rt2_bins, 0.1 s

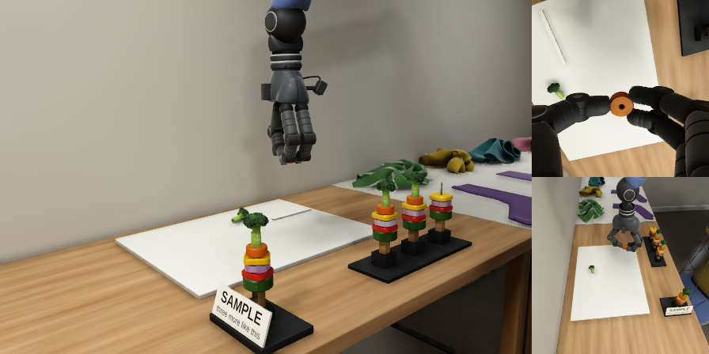R 754 -169 175, 0 1 -100, -78 63 1, 19, tips 0 -22 158, 15 19 160, -15 19 160. Camera 291 642 349, 52 -82 -21, -85 -53 -4

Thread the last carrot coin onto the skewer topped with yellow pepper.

0 111 122 133 128 128 134 248 128 128 128 128 128 128 128 128 128
